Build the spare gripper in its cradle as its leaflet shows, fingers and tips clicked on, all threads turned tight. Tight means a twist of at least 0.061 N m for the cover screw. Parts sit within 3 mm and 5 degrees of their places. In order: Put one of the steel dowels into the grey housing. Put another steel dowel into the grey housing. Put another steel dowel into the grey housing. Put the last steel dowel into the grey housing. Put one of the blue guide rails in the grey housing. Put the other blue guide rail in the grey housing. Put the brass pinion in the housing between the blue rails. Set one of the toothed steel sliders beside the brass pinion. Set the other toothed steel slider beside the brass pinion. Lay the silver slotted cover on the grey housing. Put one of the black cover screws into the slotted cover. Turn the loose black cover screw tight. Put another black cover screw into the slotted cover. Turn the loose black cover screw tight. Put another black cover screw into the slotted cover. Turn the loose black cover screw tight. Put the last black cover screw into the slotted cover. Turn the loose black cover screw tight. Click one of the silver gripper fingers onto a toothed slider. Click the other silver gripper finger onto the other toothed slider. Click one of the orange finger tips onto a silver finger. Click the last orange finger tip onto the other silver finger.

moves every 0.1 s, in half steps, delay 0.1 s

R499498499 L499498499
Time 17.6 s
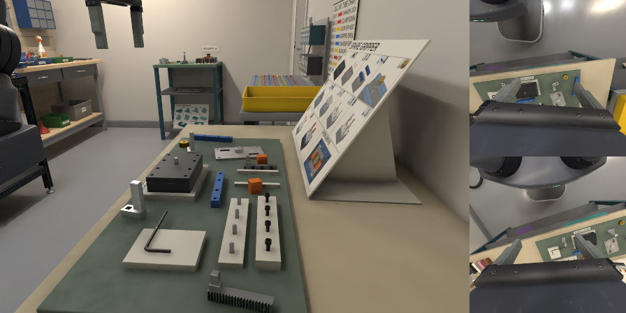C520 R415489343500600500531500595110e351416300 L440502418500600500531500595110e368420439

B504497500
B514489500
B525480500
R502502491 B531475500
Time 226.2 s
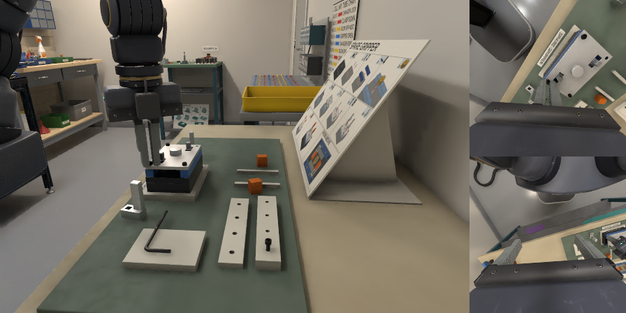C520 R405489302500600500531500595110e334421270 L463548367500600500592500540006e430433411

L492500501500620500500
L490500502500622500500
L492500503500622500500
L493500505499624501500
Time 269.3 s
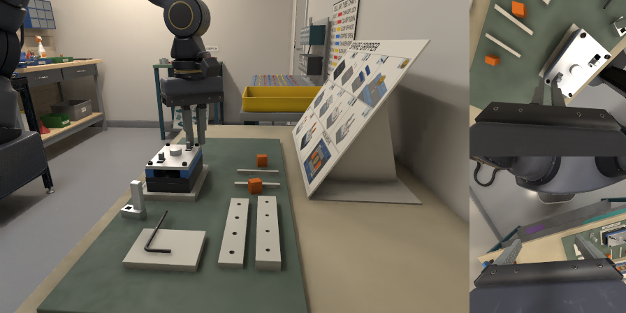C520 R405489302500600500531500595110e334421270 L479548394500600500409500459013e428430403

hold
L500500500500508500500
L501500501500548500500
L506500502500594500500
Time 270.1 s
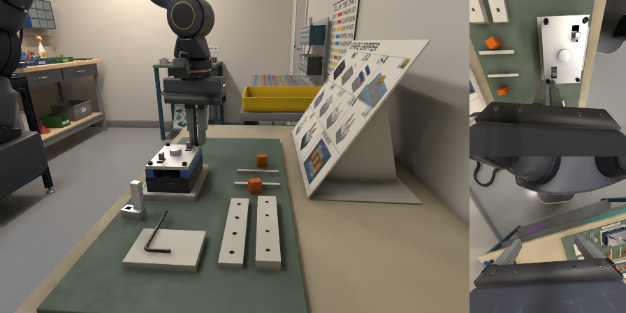C520 R405489302500600500531500595110e334421270 L480548394500600500410500543007e429432410

L504500496500622500500
L502500494500622500500e506514532
L501500493500624500500
L498500493500616500510
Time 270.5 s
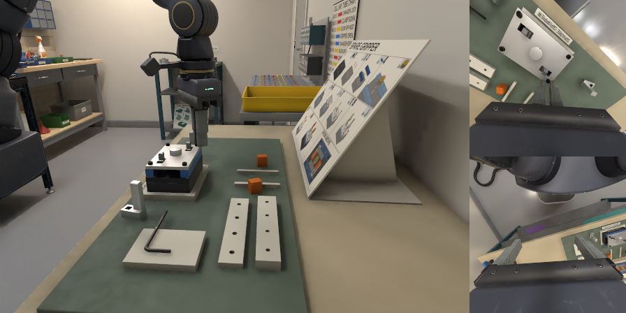C520 R405489302500600500531500595110e334421270 L481548393500600500465500594007e430434414

L498500496500574500505
hold
L499498499500504500500
hold
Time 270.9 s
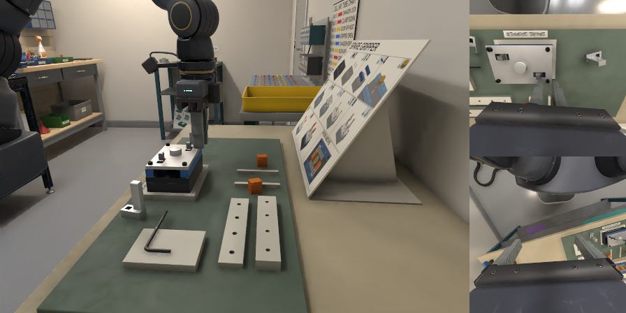C520 R405489302500600500531500595110e334421270 L481548392500600500519500598017e431435418

hold
L499498501499492499500
L499498504499452499500
L496498507500408500500
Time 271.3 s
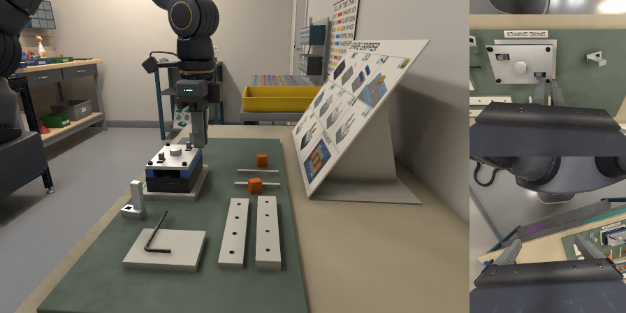C520 R405489302500600500531500595110e334421270 L481548392500600500517500599012e431435418

L495498506500384500500
L495500506500376500500
L495500506500376500500
L492498506500376500500
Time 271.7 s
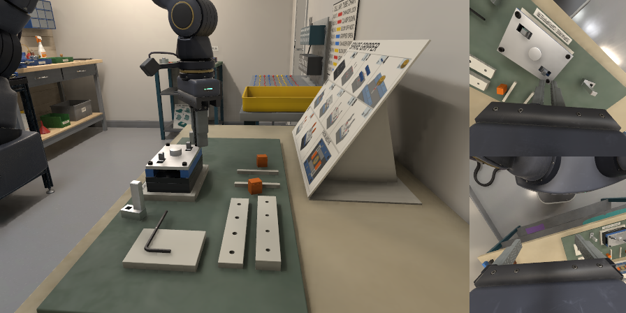C520 R405489302500600500531500595110e334421270 L481548393500600500437500578012e430433411

L490498505500376500500e494490476
L490498502500376500500e494490476
L492498501500378500500e495492472
L490498499500386500488
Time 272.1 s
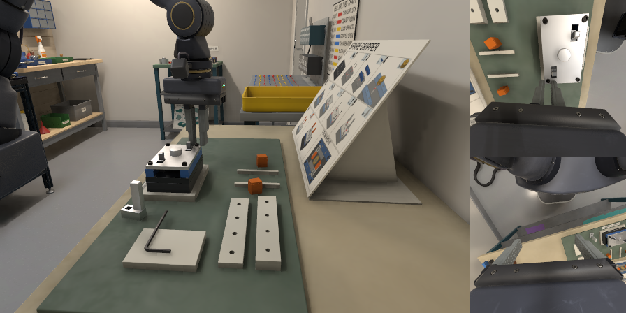C520 R405489302500600500531500595110e334421270 L480548394500600500401500512012e429431408

L493498499501426499500
L496498499501470499500
hold
L499500501500500500500
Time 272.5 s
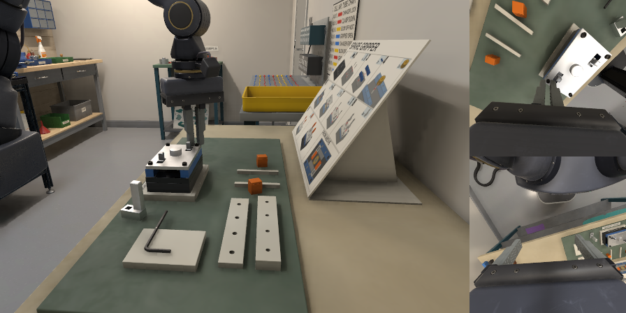C520 R405489302500600500531500595110e334421270 L478548394500600500409500459008e428430403

hold
L499500501500508500500
L501500501500548500500
L506500502500594500500
L507500501500620500500
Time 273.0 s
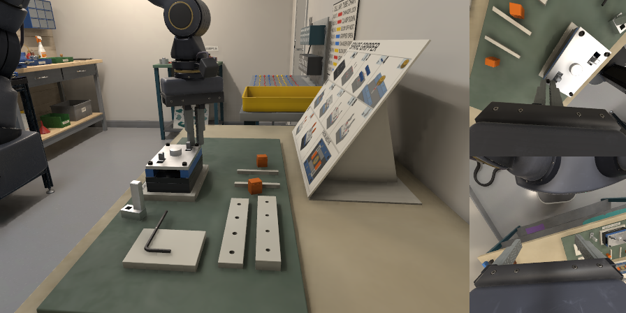C520 R405489302500600500531500595110e334421270 L479548394500600500405500470007e428430404

L506500500500622500500
L507500498500624500500
L505500497500624500500
L504500496500624500500
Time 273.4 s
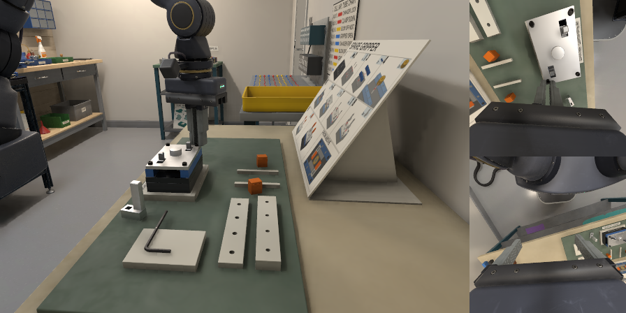C520 R405489302500600500531500595110e334421270 L480548394500600500415500552007e429432410

L502500494500622500500
L501500493500624500500e506514532
L500500494500616500510
L498500496500576500506
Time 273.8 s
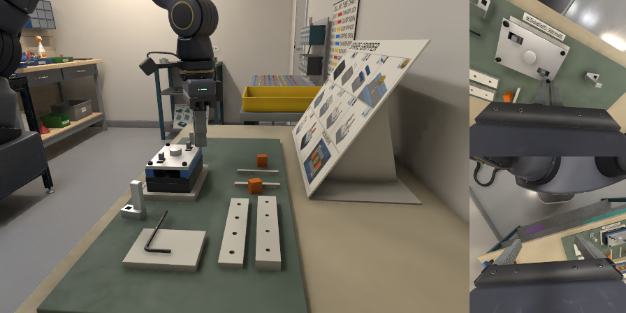C520 R405489302500600500531500595110e334421270 L481548392500600500485500599007e430434416

hold
L499498499500504500500
L499498499
hold
hold
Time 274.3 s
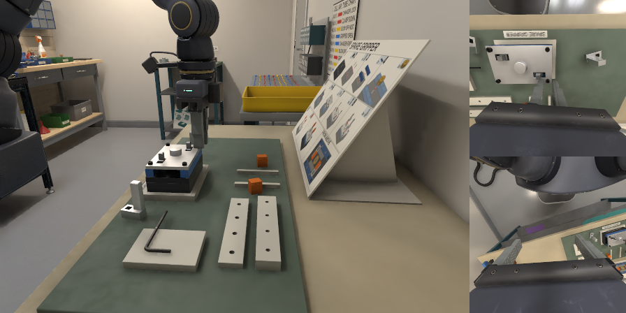C520 R405489302500600500531500595110e334421270 L481548392500600500519500598017e431436418

hold
hold
hold
L497498500500492500500
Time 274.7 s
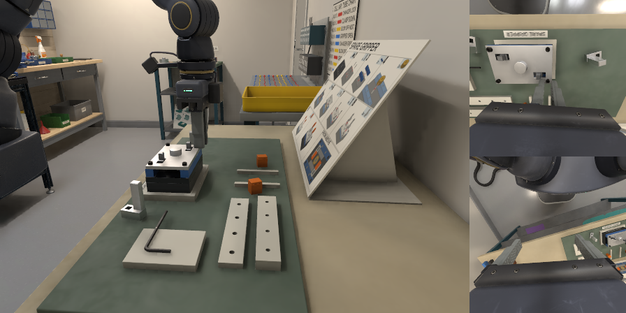C520 R405489302500600500531500595110e334421270 L481548392500600500519500598013e431436418

L497498503500452500500
L498498506500408500500
L498498509500382500500
L495498509501376499500
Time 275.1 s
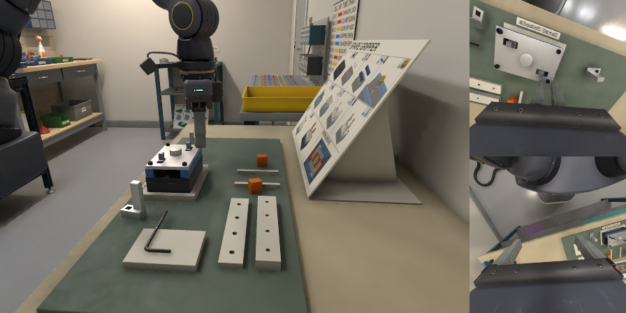C520 R405489302500600500531500595110e334421270 L481548393499600500466500594013e430434415

L493498507501374499500
L492498506499376499500
L492498503499378499500
L490498502500378500500e496492475
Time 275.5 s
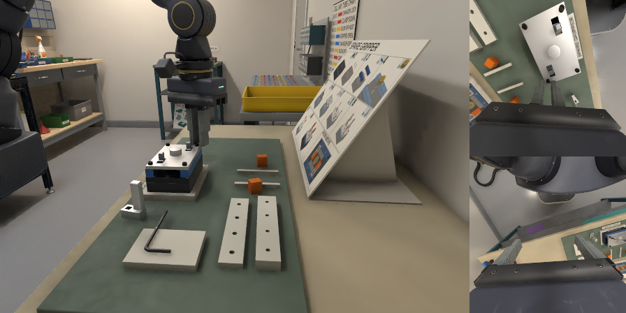C520 R405489302500600500531500595110e334421270 L480548394500600500406500534013e429432409

L490498499500376500500
L490500499500384500487
L493500499500426500500
L494498500500470500500
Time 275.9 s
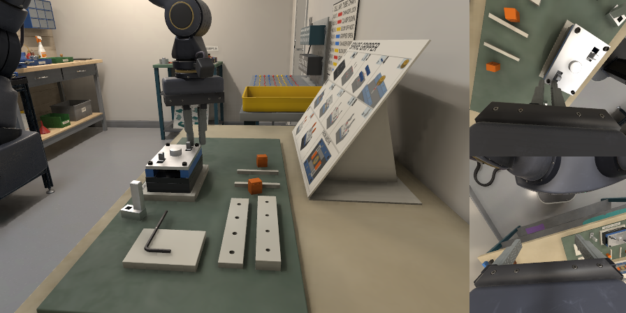C520 R405489302500600500531500595110e334421270 L479548394500600500408500461011e428430403

L499498501
L499498501
hold
L499498501500508500500
L501498501500548500500
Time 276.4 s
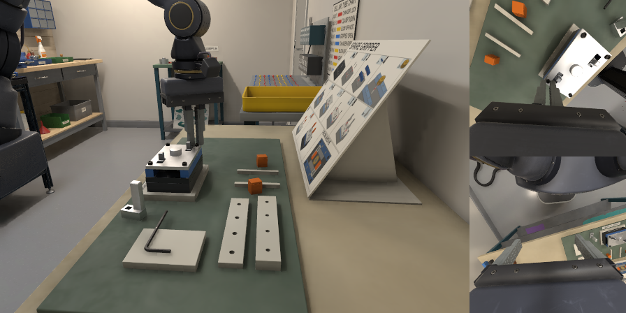C520 R405489302500600500531500595110e334421270 L478548394500600500409500459007e428430403

L506498502501592499500
L507498501501618499500
L507498501500622500500
L507498498500622500500
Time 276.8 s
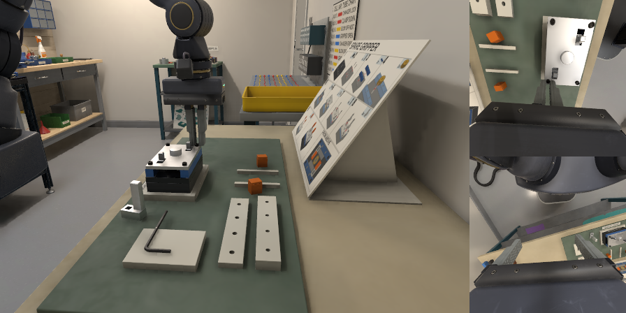C520 R405489302500600500531500595110e334421270 L480548394500600500406500533007e429432409

L505498497500622500500
L504498496500622500500e506512532
L502498494500624500500
L501498493500626500500
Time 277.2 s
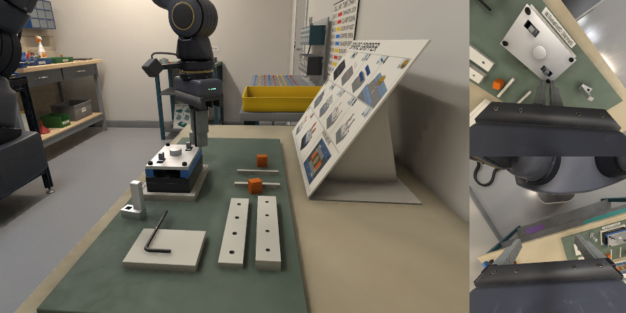C520 R405489302500600500531500595110e334421270 L481548393500600500454500589007e430433413

L500498494500616500510
L498498496500576500505
L499498499500530500500
hold
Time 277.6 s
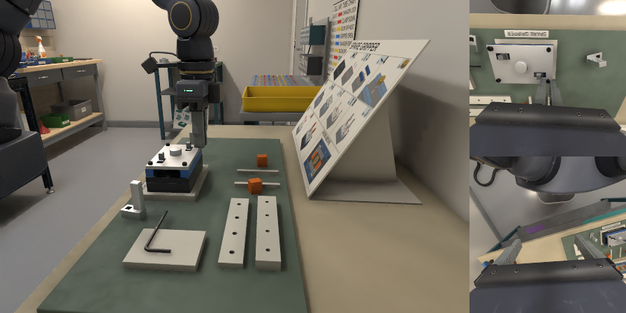C520 R405489302500600500531500595110e334421270 L481548392500600500519500598007e431435418

hold
hold
hold
hold
hold
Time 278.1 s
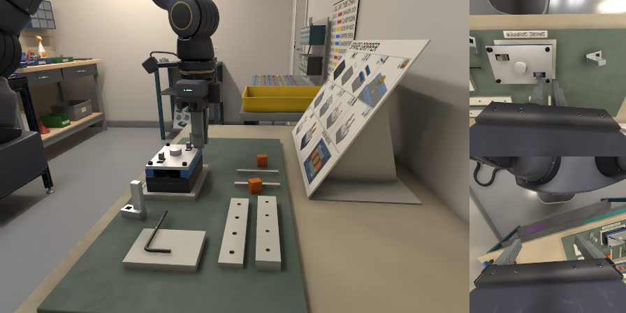C520 R405489302500600500531500595110e334421270 L481548392500600500519500598014e431435418

hold
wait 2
L499498504500452500500
L498498506500402500500
L496498507500378497500
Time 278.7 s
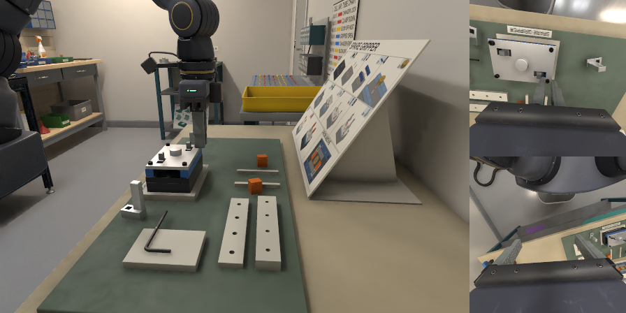C520 R405489302500600500531500595110e334421270 L481548392499600500498500600012e431435417

L495498506501376499500
L493498507500378500500e496492480
L493498505500378500500
L490498505499378499500
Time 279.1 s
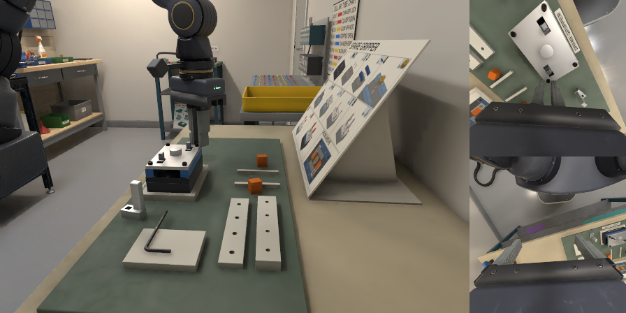C520 R405489302500600500531500595110e334421270 L481548394500600500422500562012e430433412

L490498502500376500500
L489498501500376500500
L490500499500386500488
L493500499500424500500
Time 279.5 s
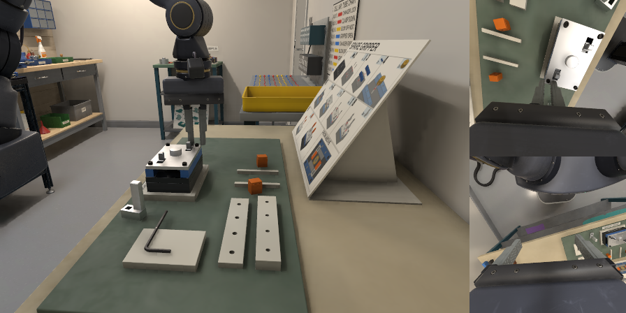C520 R405489302500600500531500595110e334421270 L479548394500600500402500480012e428431406

hold
L500498500501496499500
L500498500501508499500
L501498501500548500500
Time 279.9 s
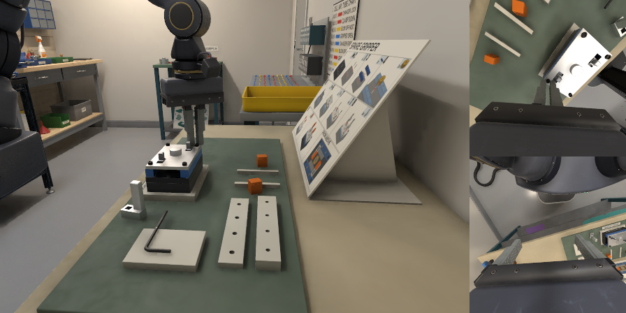C520 R405489302500600500531500595110e334421270 L478548394500600500408500460007e428430403

L504498501500594500500
L507498501499618499500
L507498498499624499500
L505498497500624500500e507512538
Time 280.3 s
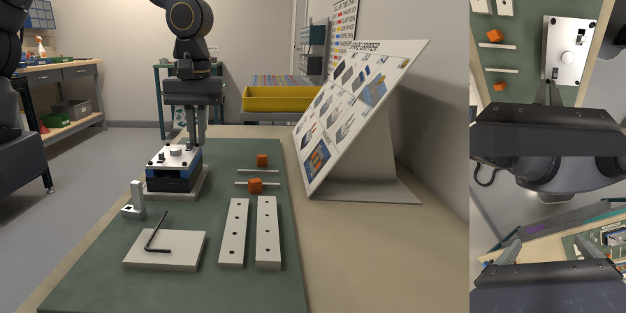C520 R405489302500600500531500595110e334421270 L480548394500600500402500522007e429431407

L505498494500624500500
L504498493500624500500
L501498493500626500500
L499498492500624500500
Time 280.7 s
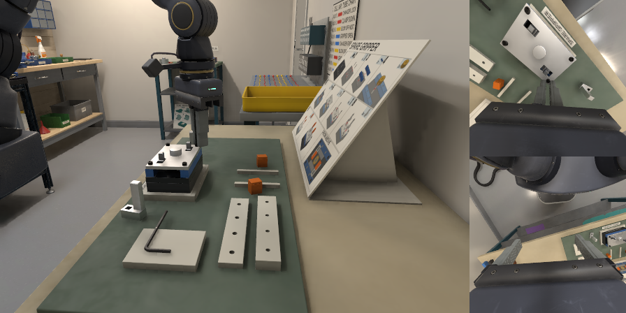C520 R405489302500600500531500595110e334421270 L481548393500600500455500589007e430433414

L498498493500616500500
L498498496500574500500
hold
hold
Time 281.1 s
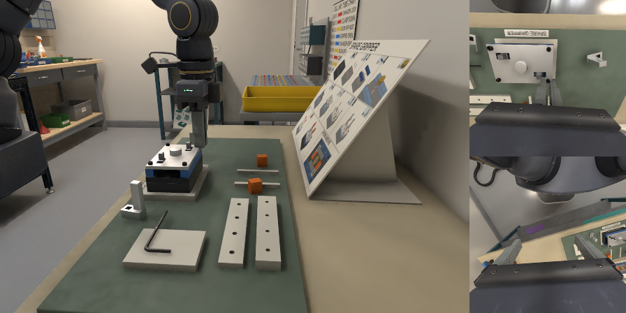C520 R405489302500600500531500595110e334421270 L481548392500600500518500598007e431435418

L499498501500500500500
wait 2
L499498501500500500510
L499498501500500500508
hold
L497498500
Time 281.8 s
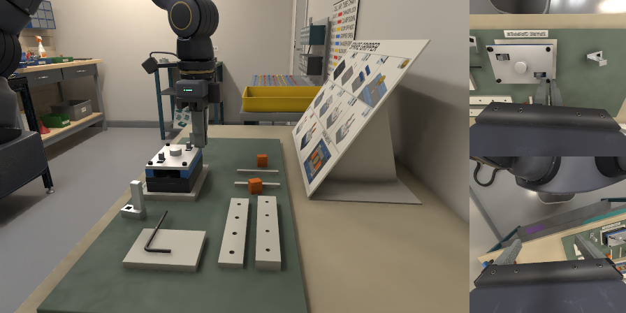C520 R405489302500600500531500595110e334421270 L481548392500600500519500598014e431435418

hold
hold
hold
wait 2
L497484500
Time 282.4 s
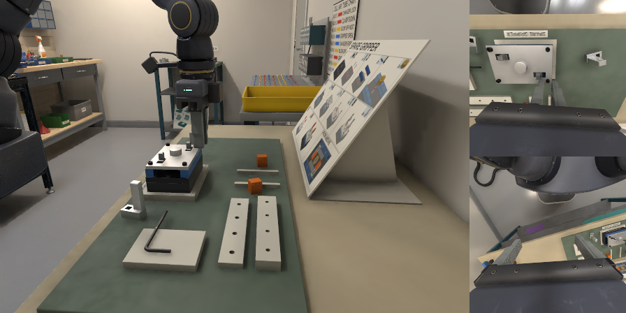C520 R405489302500600500531500595110e334421270 L481548392500600500519500598015e431435418

L496468496500502500509
L487452478
L476448455500504500500
L460462422500508500500
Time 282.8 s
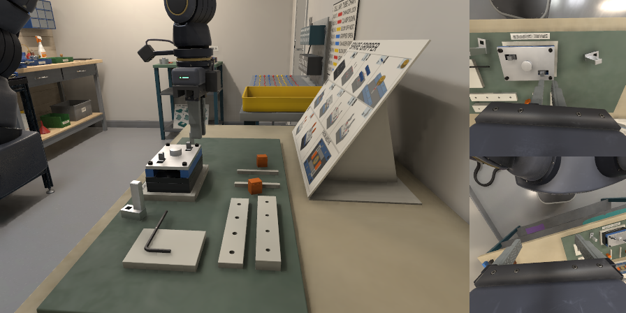C520 R405489302500600500531500595110e334421270 L479540388500600500520500598017e426432417

L446482398500510500500
L441496386500510500500
L441500386500510500500
L444506397500510500500e517504456
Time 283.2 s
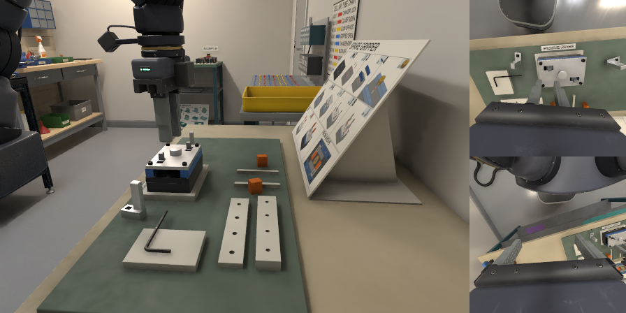C520 R405489302500600500531500595110e334421270 L470538368500600500526500596024e425430412

L451512408500508500500e522510458
L465520434500506500500e522512463
L481522467499504501500e517510475
L491514489e511506488
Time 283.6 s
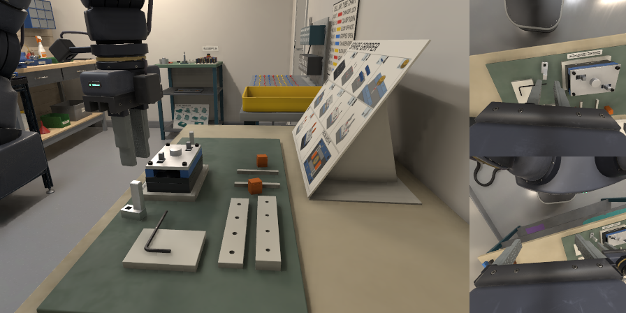C520 R405489302500600500531500595110e334422270 L461542352500600501532499595024e430431402

hold
hold
hold
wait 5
L499512501
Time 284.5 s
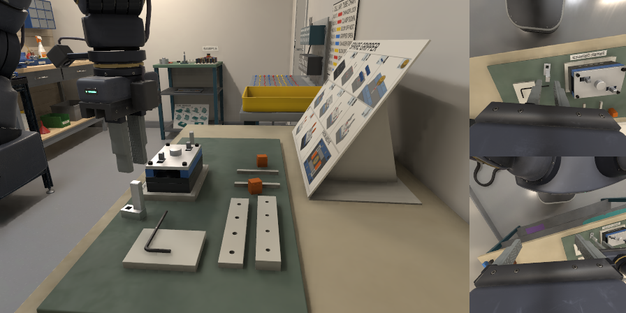C520 R405489302500600500531500595110e334421270 L461542351500600500532500595024e430432401

L499526501
L497540500500498500500
L497546500
L497544500
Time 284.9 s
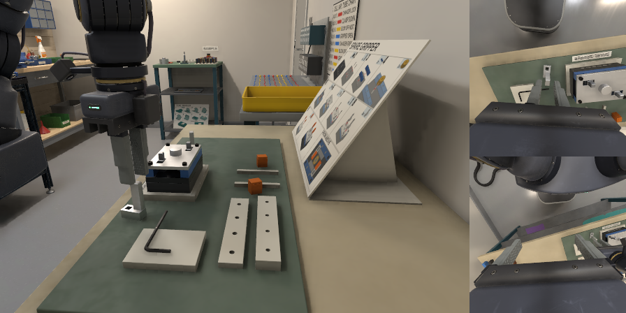C520 R405489302500600500531500595110e334421270 L461548351500600500531500595024e433433399

L500532500
L499518501
hold
hold
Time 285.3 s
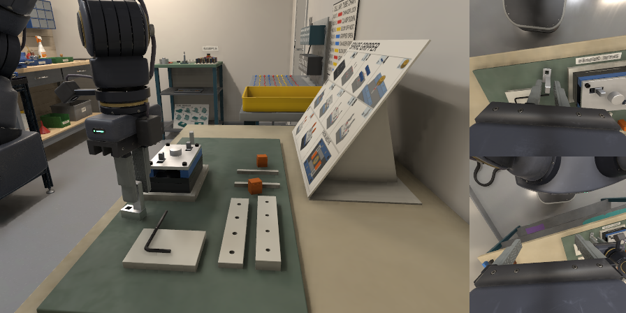C520 R405489302500600500531500595110e334421270 L461554351500600500531500595024e436436396

L500498500500500500476
hold
hold
L497498500
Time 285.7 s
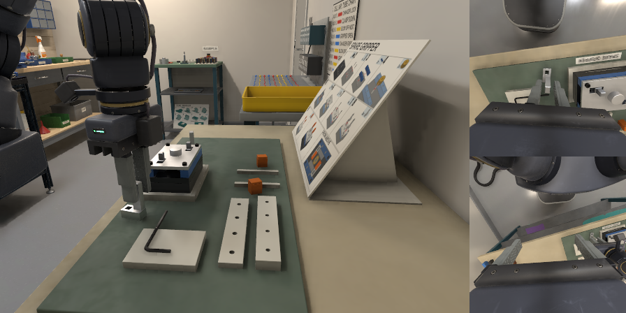C520 R405489302500600500531500595110e334421270 L461554351500600500531500595022e436436396

hold
hold
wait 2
L499486501
L500468503
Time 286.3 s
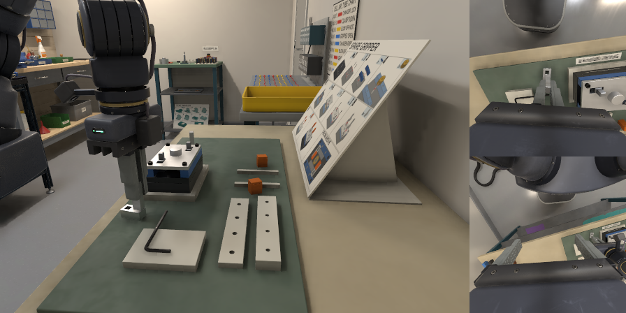C520 R405489302500600500531500595110e334421270 L461554351500600500531500595009e436436396

L503440508500498500500
L510418519500494500500
L522414544500488500500
L537424567500480500500
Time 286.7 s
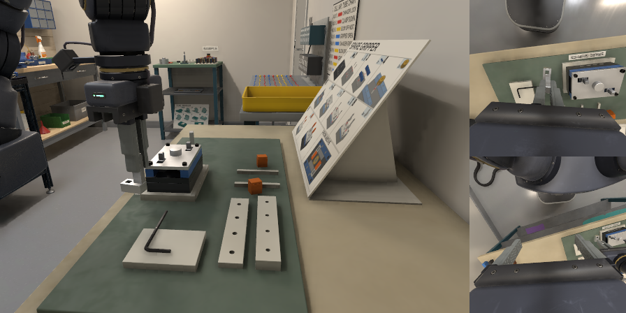C520 R405489302500600500531500595110e334421270 L462541354500600500528500596009e431432401

L547454582500476500500
L546482584500476500500
L535498563500482500500
L522500541500488500500
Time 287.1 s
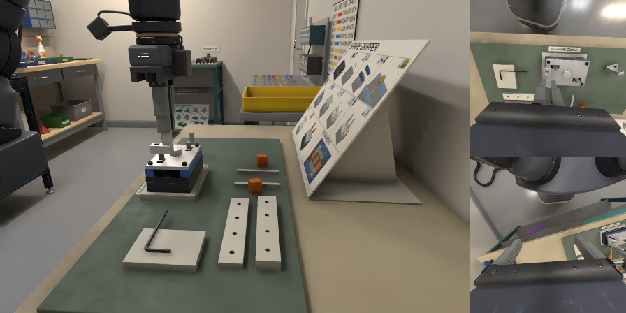C520 R405489302500600500531500595110e334421270 L471533370500600499513501599009e424428411

L510498519
L500498506501498499500
L497498500
hold
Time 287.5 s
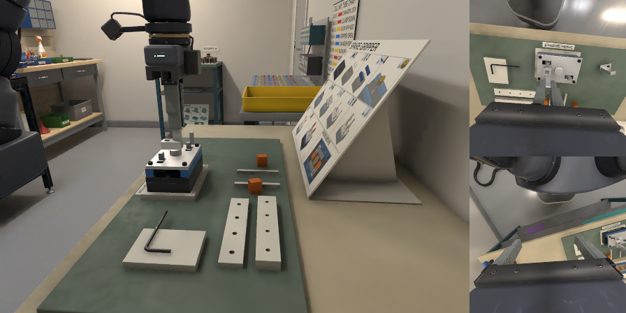C520 R405489302500600500531500595110e334421270 L474533373500600500509500600009e423429412

hold
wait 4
L493500502
L487500502
L483500501
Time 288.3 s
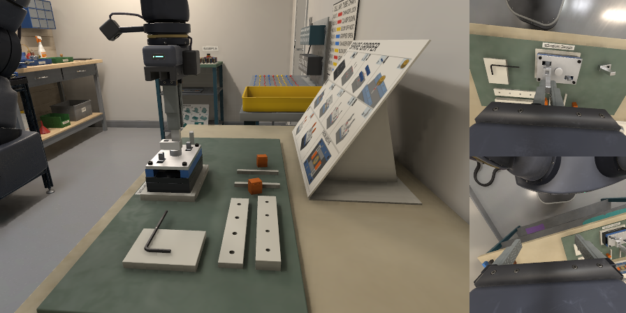C520 R405489302500600500531500595110e334421270 L472534374500600500509500600009e423428412

L483500501
L489504501
L496506502
L499508501
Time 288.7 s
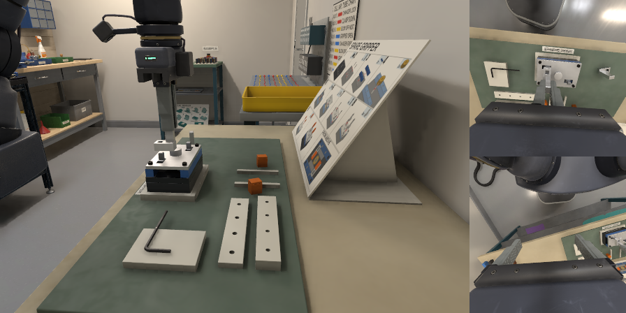C520 R405489302500600500531500595110e334421270 L470534373500600500509500600009e422428413

L499510501
L497510500
L497508500
hold
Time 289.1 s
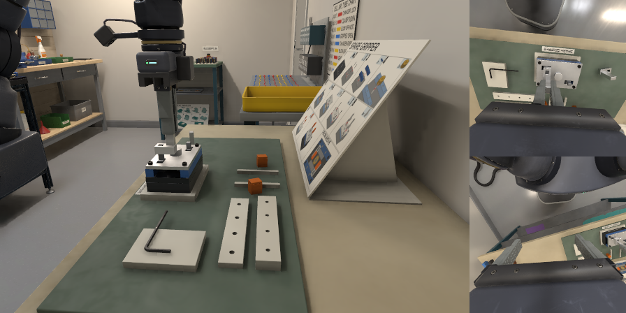C520 R405489302500600500531500595110e334421270 L471536374500600500509500600009e423428412

hold
L497500500500500500500
L499494501
L504486501
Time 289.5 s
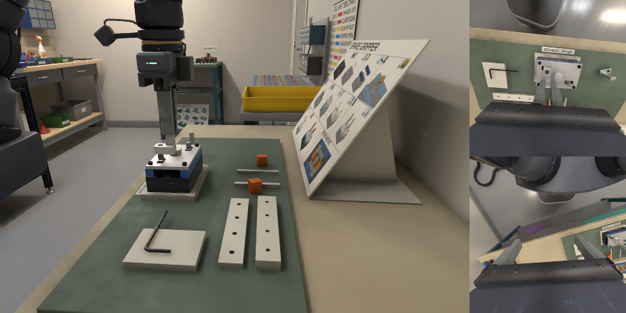C520 R405489302500600500531500595110e335421270 L471536374499600500509500600009e423428412

L508484499
L513488498
L515496498
L511498499
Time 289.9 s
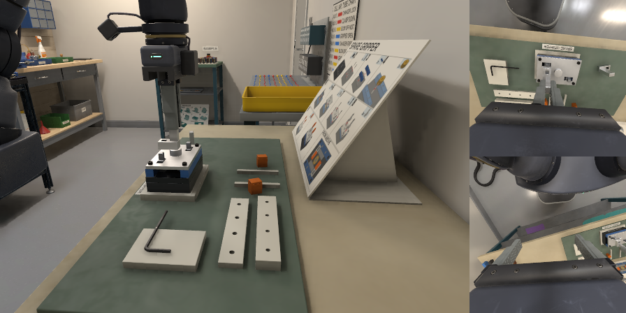C520 R405489302500600500531500595110e334421270 L473533373500600500509500600009e423428412

hold
hold
hold
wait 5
L492500501
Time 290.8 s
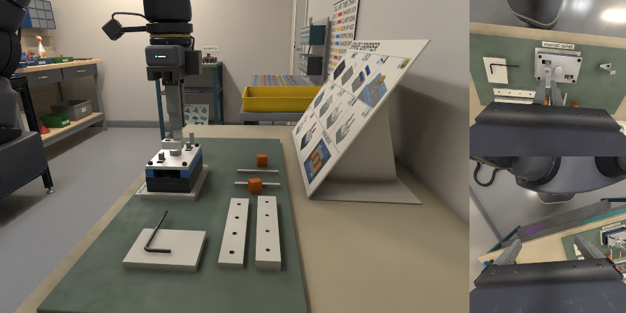C520 R405489302500600500531500595110e334421270 L474533373500600500509500600009e424429412

L486500501
L483500501
L483500501
L489504501
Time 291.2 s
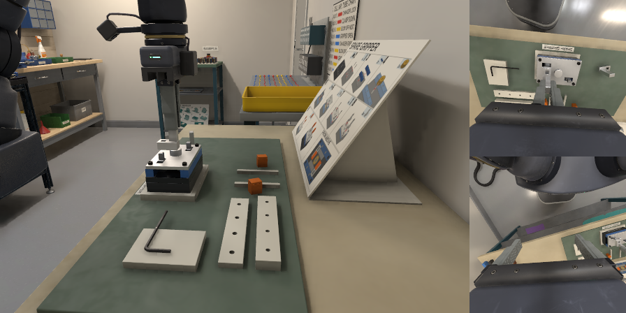C520 R405489302500600500531500595110e334421270 L472534374500600500509500600009e423428412

L494506500
L499508501
L499510501
L497510500
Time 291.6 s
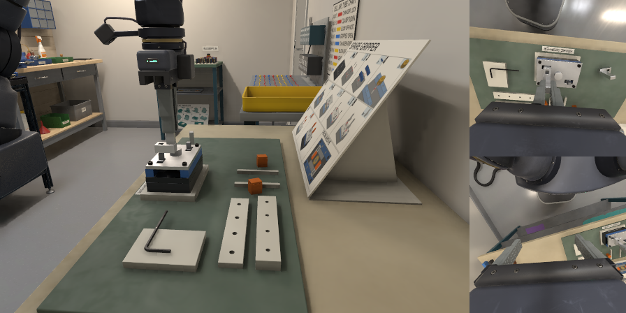C520 R405489302500600500531500595110e334421270 L471536374500600500509500600009e423428412

L497506500
L497508500
hold
hold
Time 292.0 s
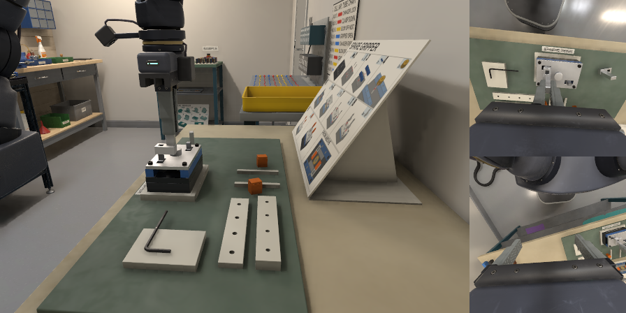C520 R405489302500600500531500595110e335421270 L471536374499600500509500600009e423429412

L497510500
L497514500
hold
hold
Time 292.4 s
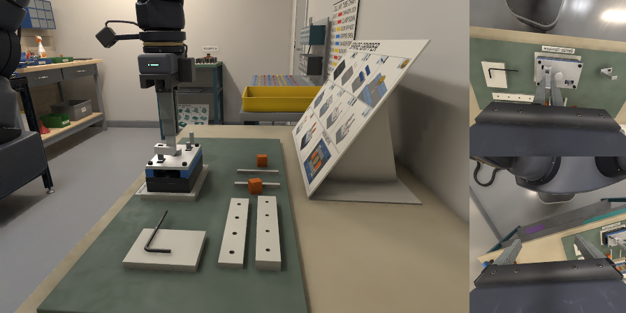C520 R405489302500600500531500595110e335421270 L471536373500600500509500600009e424429412

hold
L491512498
L491514495e509506502
L491520495
L490528496
